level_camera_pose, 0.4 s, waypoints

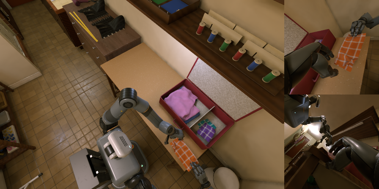R 398 1216 15, -43 34 83, -17 -94 30, 36, tips 17 20 124, 26 73 125, 6 73 124, -13 40 67. L 263 1097 205, -2 100 -3, -100 -2 4, 44, tips 17 -16 124, 26 -77 125, 6 -77 124, -13 -41 67. Base. Camera 1218, 0 88 47, 100 0 0
R599804254457534583483406530036t500500500i500500500m500500500r500500500 L566774301498600497400498504044t500500500i500500500m500500500r500500500 B500500500

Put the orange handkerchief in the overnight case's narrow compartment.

R600800254457535583483406531036 L566774301498600498400498505044i500499501
